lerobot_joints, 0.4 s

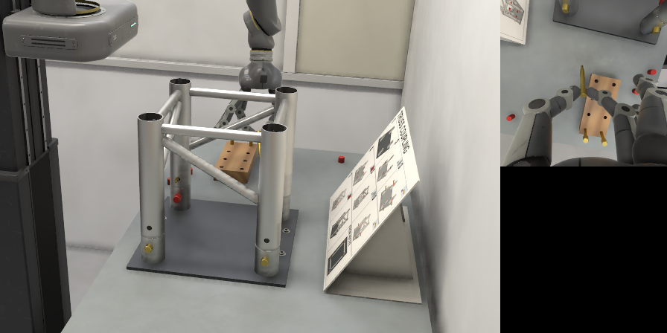R joints -27 60 23 104 -67 49 -113, 434 289 142, 4 -28 -96, -99 -15 0, 9, tips 0 -18 175, 30 95 176, 0 15 177, -30 107 171. Torso joints 978. Base. Camera 629 -1359 775, -12 91 -41, 99 15 4
{"j1.pos": -26.6, "j2.pos": 59.8, "j3.pos": 22.5, "j4.pos": 103.7, "j5.pos": -67.3, "j6.pos": 49.3, "j7.pos": -113.3, "grip.pos": 6, "thumb_x.pos": 0.0, "thumb_y.pos": -17.9, "thumb_z.pos": 175.0, "index_x.pos": 30.3, "index_y.pos": 95.0, "index_z.pos": 176.0, "middle_x.pos": 0.0, "middle_y.pos": 14.6, "middle_z.pos": 177.5, "ring_x.pos": -30.3, "ring_y.pos": 107.1, "ring_z.pos": 170.9, "t1.pos": 978.4, "forward.pos": 0.0, "left.pos": 0.0, "turn_left.pos": 0.0}

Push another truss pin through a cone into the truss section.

{"j1.pos": -35.9, "j2.pos": 65.3, "j3.pos": 14.7, "j4.pos": 92.9, "j5.pos": -68.5, "j6.pos": 66.8, "j7.pos": -114.5, "grip.pos": 0, "thumb_x.pos": 0.0, "thumb_y.pos": 0.2, "thumb_z.pos": 167.0, "index_x.pos": 30.3, "index_y.pos": 94.8, "index_z.pos": 176.0, "middle_x.pos": 0.0, "middle_y.pos": -14.5, "middle_z.pos": 163.3, "ring_x.pos": -30.3, "ring_y.pos": 107.5, "ring_z.pos": 170.7, "t1.pos": 978.4, "forward.pos": 0.0, "left.pos": 0.0, "turn_left.pos": 0.0}
